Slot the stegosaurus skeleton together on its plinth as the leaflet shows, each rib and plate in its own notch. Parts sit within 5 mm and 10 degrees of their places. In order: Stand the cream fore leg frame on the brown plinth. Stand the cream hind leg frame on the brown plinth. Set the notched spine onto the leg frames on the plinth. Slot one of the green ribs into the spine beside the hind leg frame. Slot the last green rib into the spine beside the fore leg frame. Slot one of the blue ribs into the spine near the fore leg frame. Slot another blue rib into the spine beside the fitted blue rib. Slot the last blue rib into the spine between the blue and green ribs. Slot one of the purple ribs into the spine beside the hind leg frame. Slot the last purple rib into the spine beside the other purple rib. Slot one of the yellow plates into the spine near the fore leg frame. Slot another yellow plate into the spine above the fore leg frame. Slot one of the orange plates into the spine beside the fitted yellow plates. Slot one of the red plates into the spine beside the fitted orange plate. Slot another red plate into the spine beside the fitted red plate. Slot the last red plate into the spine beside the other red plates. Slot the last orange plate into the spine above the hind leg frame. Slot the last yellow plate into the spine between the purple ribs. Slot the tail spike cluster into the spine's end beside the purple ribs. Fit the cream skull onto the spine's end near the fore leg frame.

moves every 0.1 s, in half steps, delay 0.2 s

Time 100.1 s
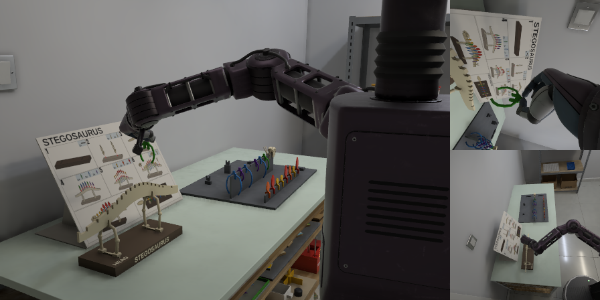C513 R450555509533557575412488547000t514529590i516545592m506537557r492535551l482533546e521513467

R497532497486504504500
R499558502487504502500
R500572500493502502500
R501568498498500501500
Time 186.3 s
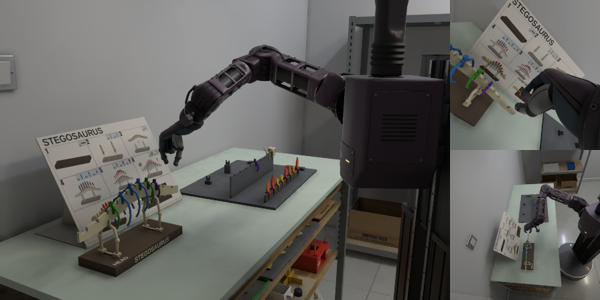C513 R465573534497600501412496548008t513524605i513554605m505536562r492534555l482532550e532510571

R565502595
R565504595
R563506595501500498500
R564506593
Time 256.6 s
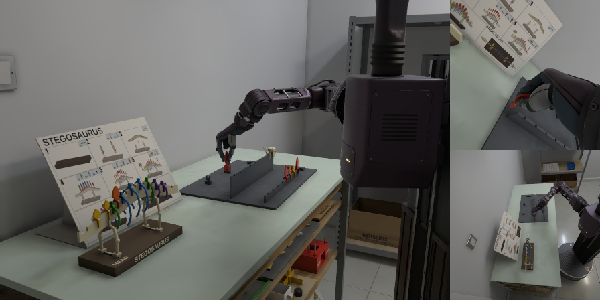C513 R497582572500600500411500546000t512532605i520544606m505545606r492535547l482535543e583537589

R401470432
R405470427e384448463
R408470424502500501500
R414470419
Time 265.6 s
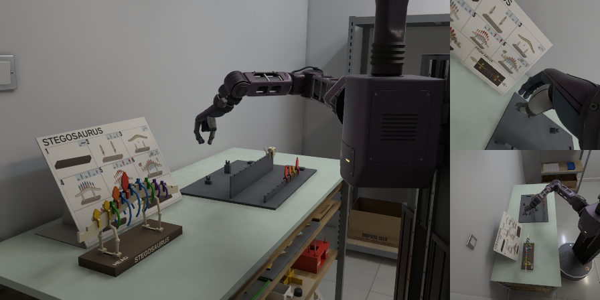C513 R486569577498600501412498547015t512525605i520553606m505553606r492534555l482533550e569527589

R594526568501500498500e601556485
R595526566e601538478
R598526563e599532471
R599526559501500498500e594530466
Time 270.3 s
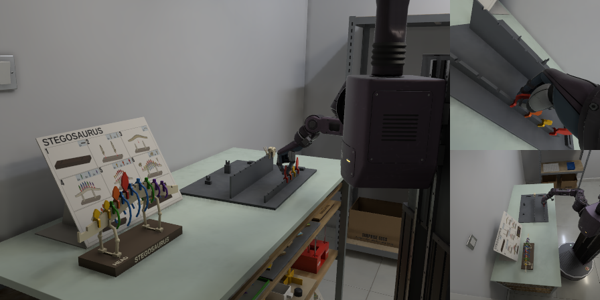C513 R553605617500600500412500547000t512532605i520545606m505546606r492534553l483533548e627560566

Rr500500498l500500498
hold
R496498499
R494500498r500501498l500501498
hold
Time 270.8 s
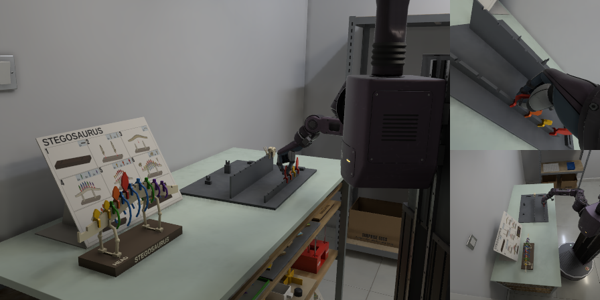C513 R553605617500600500412500547000t512532605i520545606m506545606r492534550l482533545e627560566

R497500497
hold
Rt502511496r499501499l500501499
R499498498
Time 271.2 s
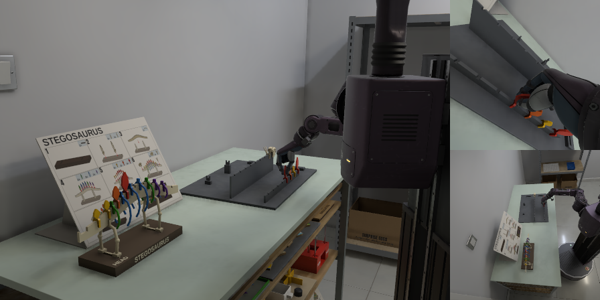C513 R553605617500600500412500547000t512532605i520545606m506545606r492535548l482534543e626560566

R499494498
R497486497
R495468496
R488452492
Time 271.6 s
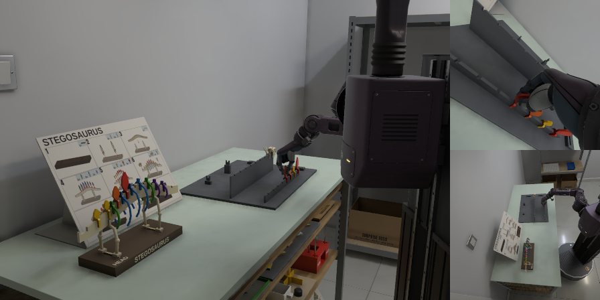C513 R553605617500600500412500547000t512532605i520545606m506545606r491536547l482535542e627560566

R463444476
R434446457e475486526
R413454442e463492533
R405460435e452488540
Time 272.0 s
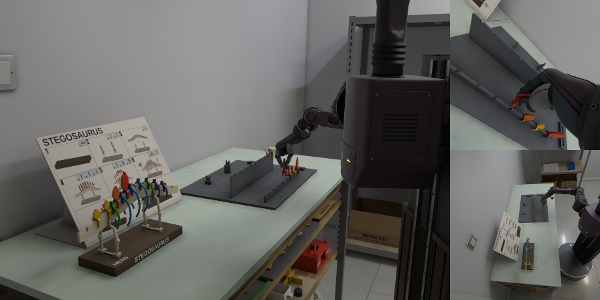C513 R550597615500600500412500547000t513532605i520545606m506545606r491536547l482535542e626556568

R402464430e445486544
R403466429e436482545
R403468427499498502500
R404468425e420452549
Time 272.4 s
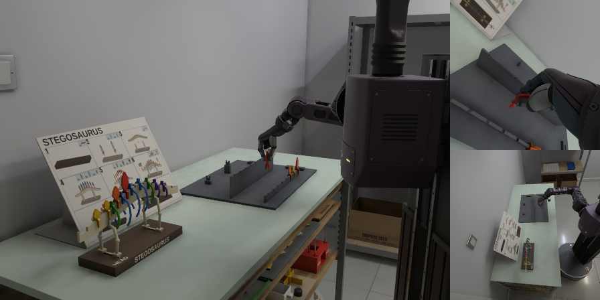C513 R533589604500600500412500547000t513532605i520545606m506545606r491536547l482535542e618554575

R406472423
R407472420
R409472420
R410472418
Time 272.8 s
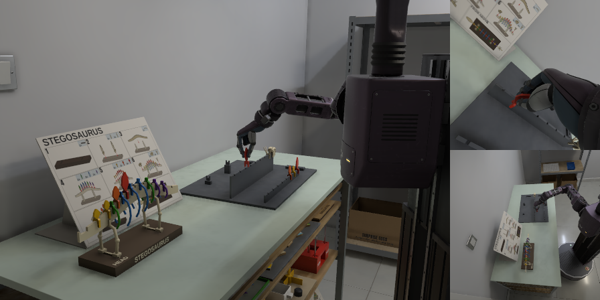C513 R514583589499600500411499546000t513532605i520545606m506545606r491536547l482535542e602546584

R413472415501500502500
R416472414
R418474412
R419474410e377434477
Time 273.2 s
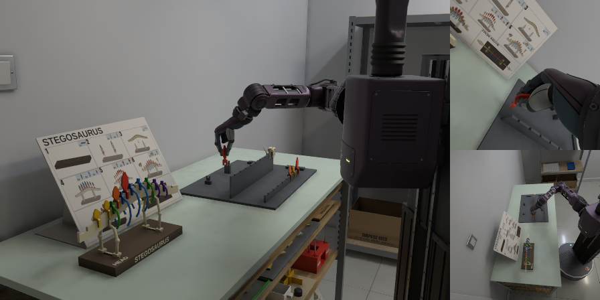C513 R497578573499600501411499546000t513532605i520545606m506545606r491536547l482535542e580535590

R420474407
R422472407
R425476404
R427476403e397456439
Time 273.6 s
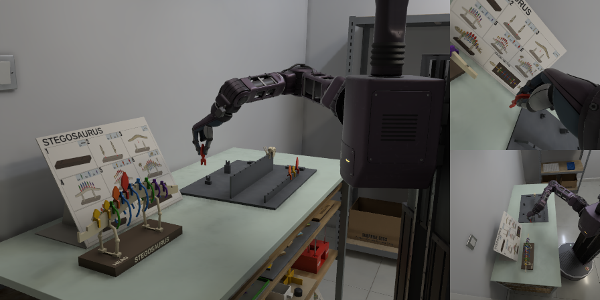C513 R478572554499600501411498546000t513532605i520545606m506545606r491536547l482535542e550520584

R430476401e405450429
R432476400e412442417
R435476397501500502500e419450410
R438478395e425464408
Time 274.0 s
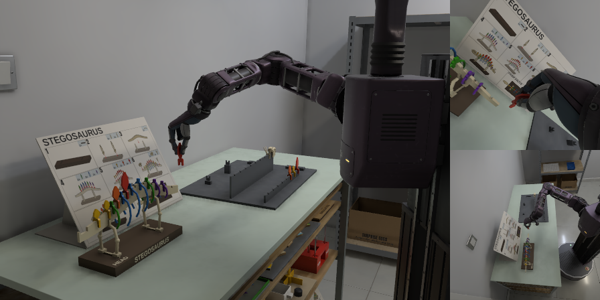C513 R464568535499600501411499546000t513532605i520545606m506545606r491536547l482535542e531510569

R440482394i499495498m499494496e432466400
R442484395e441474398
R449488401e449486405
R460496412
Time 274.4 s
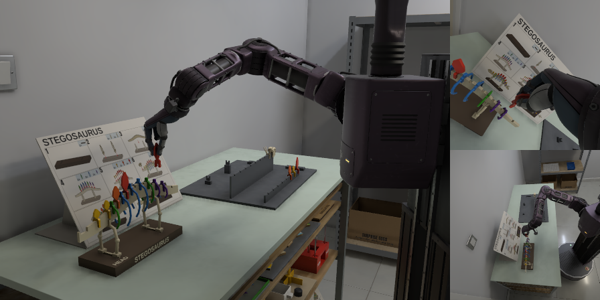C513 R453564517499600502411498546000t513532605i520545606m506545606r491536547l482535542e520504555

R472508435
R482518457
R492522477
R499518491
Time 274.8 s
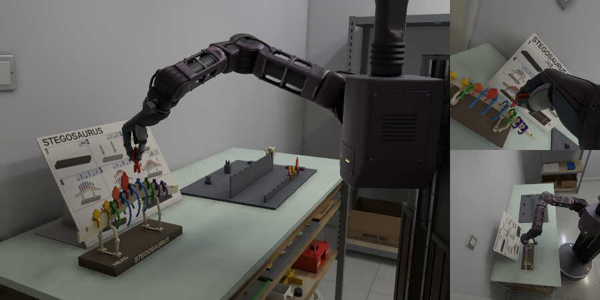C513 R443564499498600502411498546000t513532605i521545606m505545605r491536547l482535542e510505537

R501512496499500502500
R502506499
hold
hold
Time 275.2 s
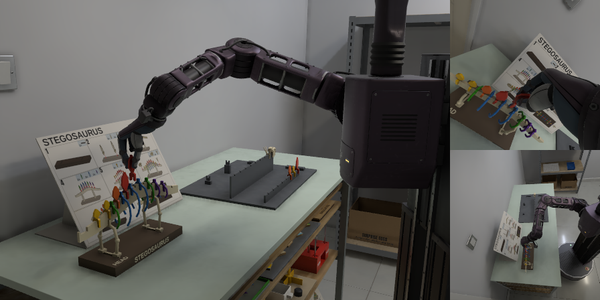C513 R443567498498600501411498546000t513532605i521545606m505545605r491536547l482535542e509506536

hold
hold
hold
R505498497
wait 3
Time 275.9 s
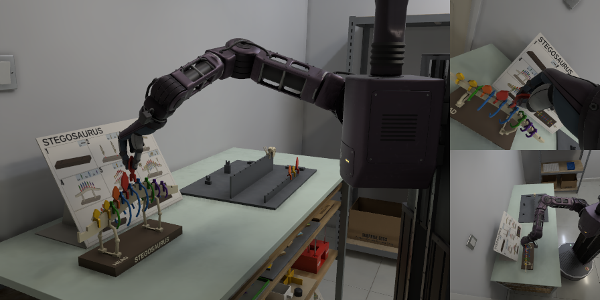C513 R443568498498600501411497546000t513532605i521545606m505545605r491536547l482535542e509506536

hold
R505502497499498502500
R505506497499496502500
R504508499499496502500
R502508499
R502508499m499495498
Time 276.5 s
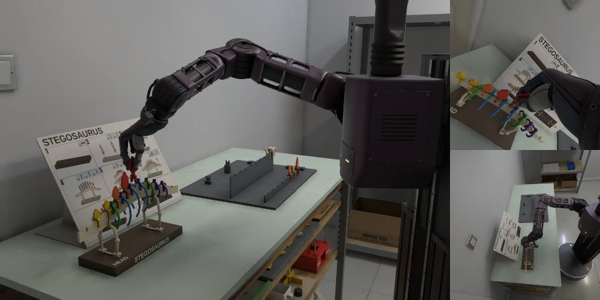C513 R443569498497600501411497545000t513532605i521545606m505545605r491536547l482535542e509507537

R503508497
R503508497
R503508497
R502510499
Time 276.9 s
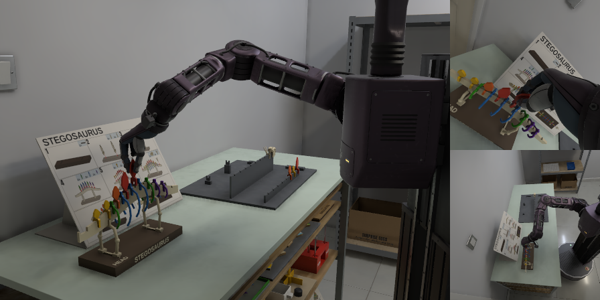C513 R443570498496600501410497544000t513532605i521545606m505545606r491536547l482535542e509508537

R501510498
R501508498
R501506496
R503506497
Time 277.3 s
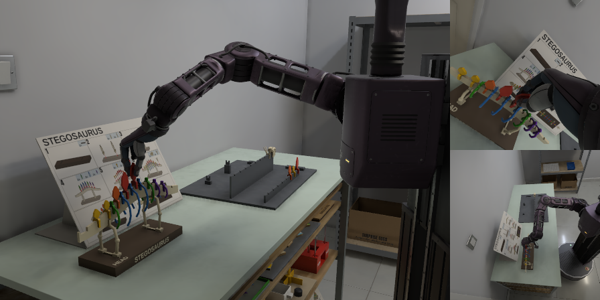C513 R443573498497600501410497544000t513532605i521545606m505545606r491536547l482535542e508509537

R503504497
hold
hold
Rt501508497i499496498m500496498
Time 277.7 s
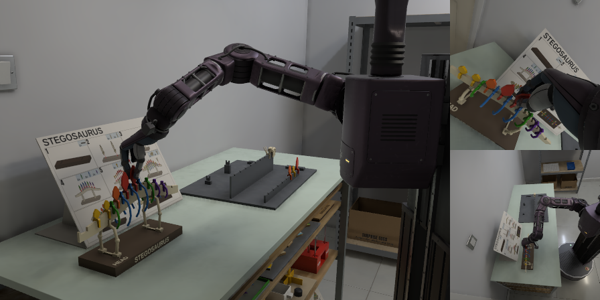C513 R443574498497600501410497544000t513532605i521545606m505545606r491536547l482535542e508509537

Rt500503499i500499499m500499499
Rt500499500i500501500m500501500
Rt500497500i500503500m500503500
Rt500495500i500505500m500505500
Rt500492500i499508500m500507500r500500501l500499503
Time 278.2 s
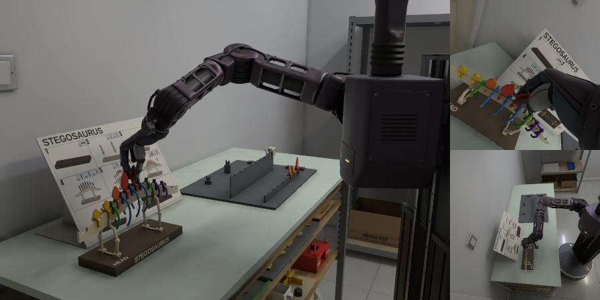C513 R443574498497600501410497544002t512532605i521546606m505546606r491536547l482535542e508509537

Rt500495500i499506500m500505500r500498505
Rt500498500r500499504l501498505
Rl500499502
Rr501499503l501498503
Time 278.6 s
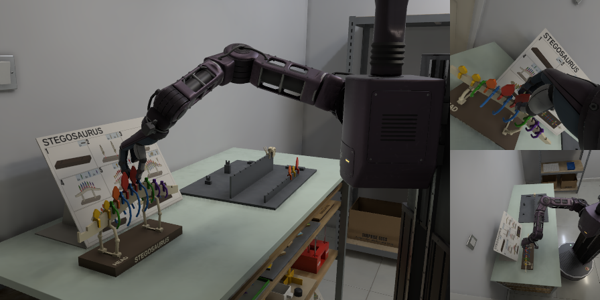C513 R443574498497600501410497544015t512525605i520553606m505553606r491535549l481534544e508509537

hold
Rr500499503l501500503
Rl500500501
Ri500499500
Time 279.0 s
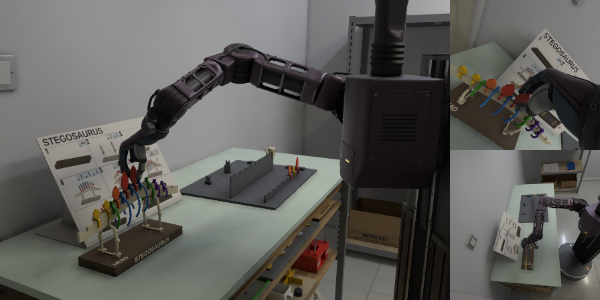C513 R443574498497600501410497544016t512525605i520554605m505553606r492533554l482533549e508509537

Rr500501501l500500501
hold
R502496499
R502492499
R502478499
R504456501e511472503
R507442519e519466518
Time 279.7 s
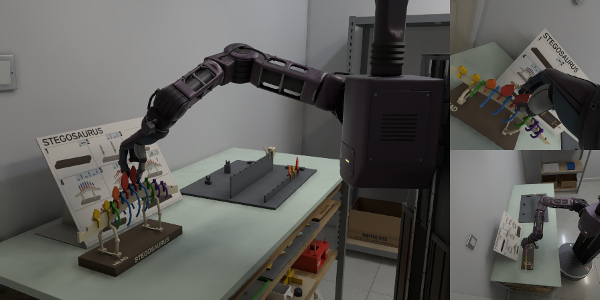C513 R443573498497600501410497544015t512525605i520553605m505553606r492534555l482533550e508509537

R513442546e531466541
R520454577
R527470598
R532486608
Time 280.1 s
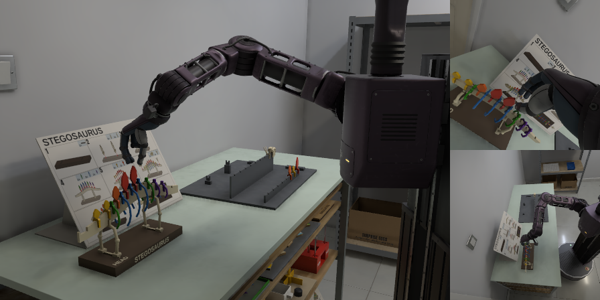C513 R444564502496600501410496544015t512525605i520553605m505553606r492534555l482533550e512504541

R535494611e560504585
R540500608501500498500e563508580
R543504607e568514577
R547508606e570522573
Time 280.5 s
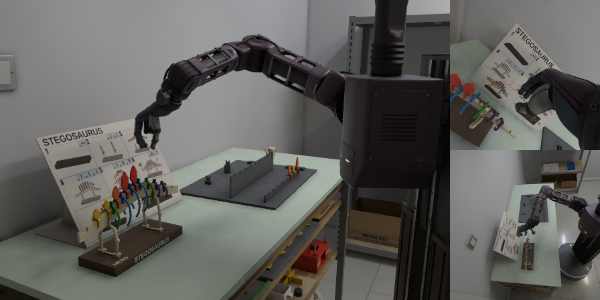C513 R451560525496600500410497544015t512525605i520553605m505553606r492534555l482533550e525503561

R550508605e577526571
R552510604e580532566
R555512600501502498500e581546562
R558512597e583556557
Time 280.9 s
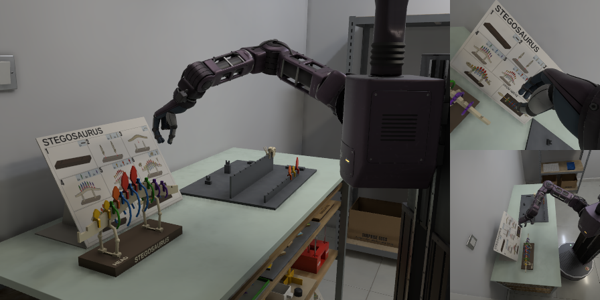C513 R460562547497600500410497544015t512525605i520553605m505553606r492534555l482533550e540508576

R562514598
R565516597
R568516594
R571516591
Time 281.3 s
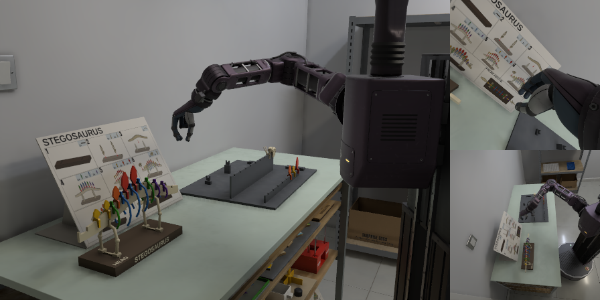C513 R471565567497600500411498545015t512525605i520553605m505553606r492534555l482533550e557519586

R573518589
R574518587501500498500
R577518584
R579518583501502498500
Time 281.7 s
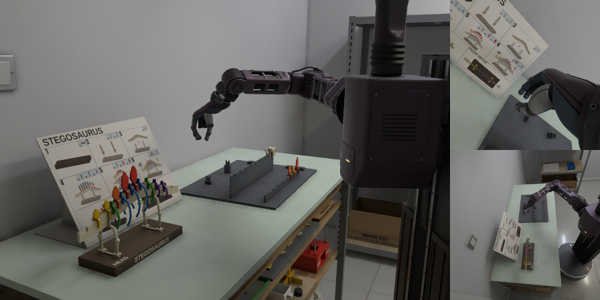C513 R483568583497600500411497545015t512525605i520553605m505553606r492534555l482533550e571529589

R584520582501502498500
R585520578
R586522574
R587522572e562528481
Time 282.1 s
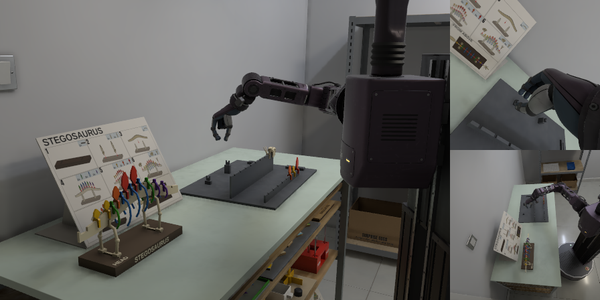C513 R499571600498600500411498545015t512525605i520553605m505553606r492534555l482533550e587541589

R589522571
R592520570
R592522568501502498500
R593522564e540524479
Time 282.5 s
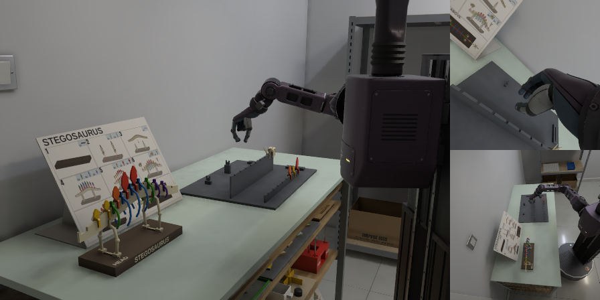C513 R516576615498600500411498545015t512525605i520553605m505553606r492534555l482533550e600547585

R595524560e537512482
R595524558e537504482
R597524559501500498500
R596526556
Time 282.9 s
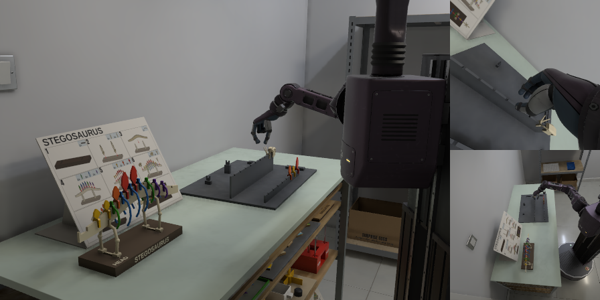C513 R534580628499600500411499546015t512525605i520553605m505553606r492534555l482533550e609552580

R597528553
R590528546
R582530540
R562530529
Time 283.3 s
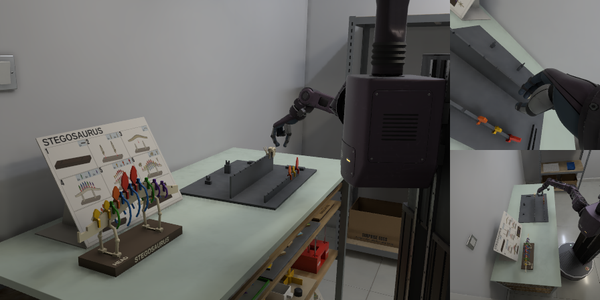C513 R554586640499600500411499546015t512525605i520553605m505553606r492534555l482533550e614552578

R540530519
R522526511
R509522505
R500514500
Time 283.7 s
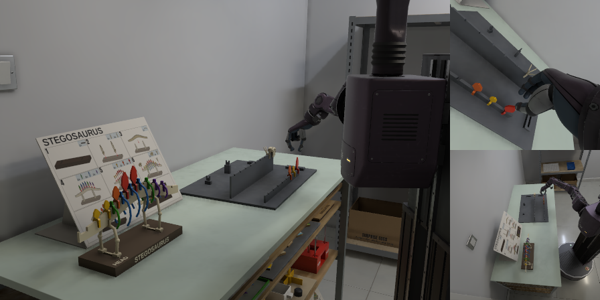C513 R568592647499600500411499546015t512525605i520553605m505553606r492534555l482533550e615554577

R497508497
hold
hold
hold
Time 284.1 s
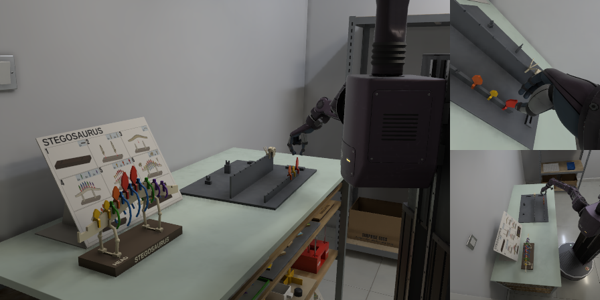C513 R569595647499600500411499546015t512525605i520553605m505553606r492534555l482533550e615555577

hold
hold
R495500496
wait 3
R499506498
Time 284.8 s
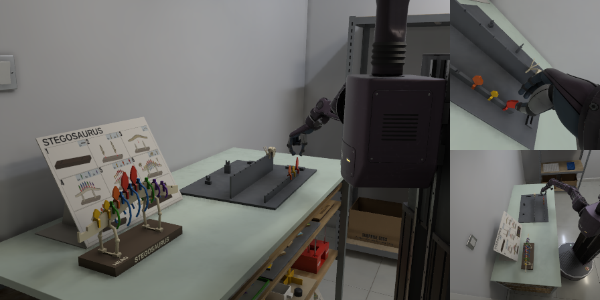C513 R568595647499600500411499546015t512525605i520553605m505553606r492534555l482533550e615555577

R499514498
R499528498
R498536499
R499538498
R499532498
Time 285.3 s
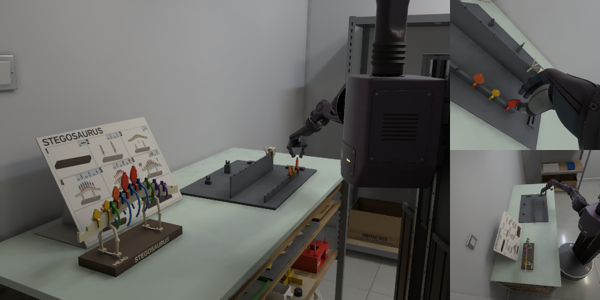C513 R568598647499600500411499546015t512525605i520553605m505553606r492534555l482533550e614556576

R499520498
R499510498
hold
hold
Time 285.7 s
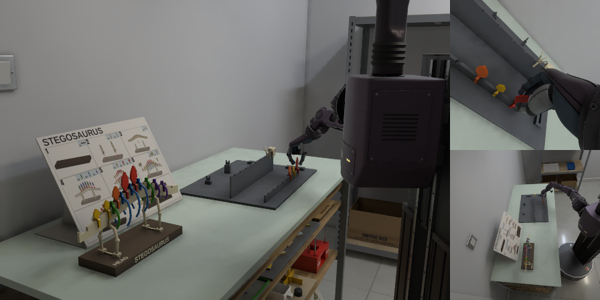C513 R568605647499600500411499546015t512525605i520553605m505553606r492534555l482533550e613559576

Rt500506500i500495500m500494500
hold
Rt500506500i500494500m500494500
Rt500506500i500494500m500494500
